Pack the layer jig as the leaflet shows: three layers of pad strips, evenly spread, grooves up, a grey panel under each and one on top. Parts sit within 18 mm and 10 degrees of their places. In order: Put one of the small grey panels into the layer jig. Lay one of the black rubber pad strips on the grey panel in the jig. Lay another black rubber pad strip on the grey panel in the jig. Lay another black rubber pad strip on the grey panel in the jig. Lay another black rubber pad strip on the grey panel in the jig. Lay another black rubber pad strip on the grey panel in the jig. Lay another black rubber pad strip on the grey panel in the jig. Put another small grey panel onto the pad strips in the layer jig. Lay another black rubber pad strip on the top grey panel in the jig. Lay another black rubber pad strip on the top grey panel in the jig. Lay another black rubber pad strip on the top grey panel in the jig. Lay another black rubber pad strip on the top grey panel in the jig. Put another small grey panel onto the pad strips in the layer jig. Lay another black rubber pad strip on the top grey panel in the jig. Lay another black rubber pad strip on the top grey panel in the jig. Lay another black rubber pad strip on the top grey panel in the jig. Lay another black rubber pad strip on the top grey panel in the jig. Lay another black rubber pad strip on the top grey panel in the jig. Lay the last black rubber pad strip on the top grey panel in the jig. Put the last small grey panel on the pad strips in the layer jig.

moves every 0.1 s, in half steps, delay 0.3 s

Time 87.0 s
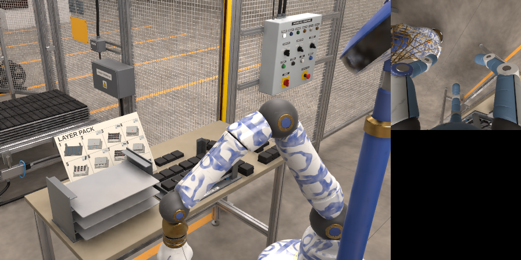C525 R488703442500600500430500571078t500453647i541524647m460524647e549592465

R463506599481536529500t500512500i489494500m510494500
R457508611483542535500t500513500i489494500m511494500
R456508616488546538500t500502499i498499499m502499499
R456510616497548540500t500506498i492495498m508496498
R455510615502548540500t500503500i496498500m504498500
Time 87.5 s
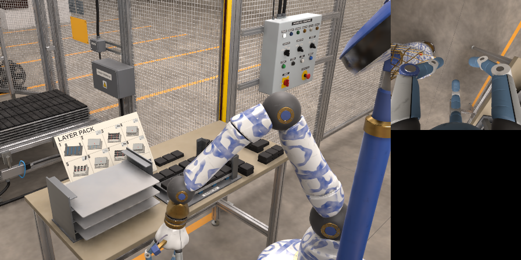C525 R480705461481597489449500586051t500467647i529517647m471517647e552590473

R454510613511546542500m503498501
R455510612518544541500t500500501i499499500m501499500
R452510607525544544500t500506498i491495497m508495497
R453512606531542542500t500501500i500499500m501500500
R455512605537538540500
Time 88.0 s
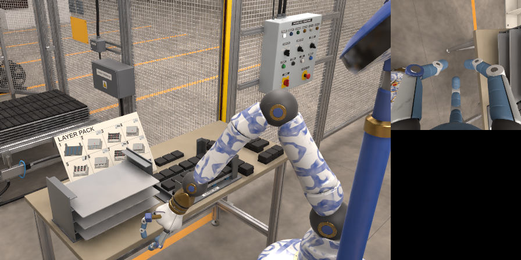C525 R466707493445583507493487599036t500474647i522513647m477513647e553592482

R455512602541536539500
R456512596546532539500
R460512588546528536500
R465510575541522529500
R472508560535516524500
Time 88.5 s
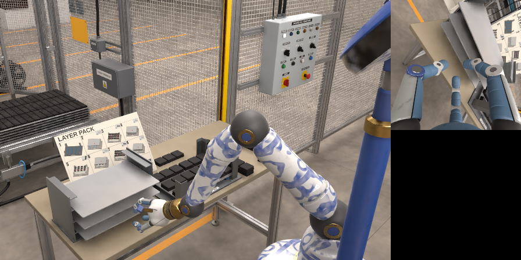C525 R453709524429550550536465586033t500475647i522512646m479513646e534604476

R479506540527510517500e459572491
R486506525518506511500
R493504510509504506500
R497502502
R499500498501500502500
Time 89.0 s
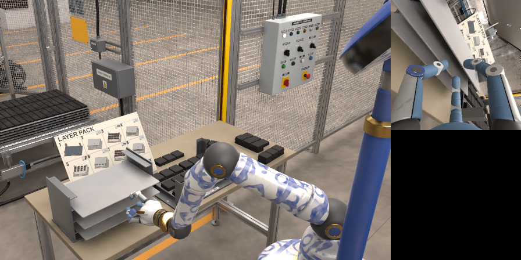C525 R445711542432516572557451565034t500475647i522512646m479513646e517627475

R499500498
R497500502
R487504512
R476508525
R471506531
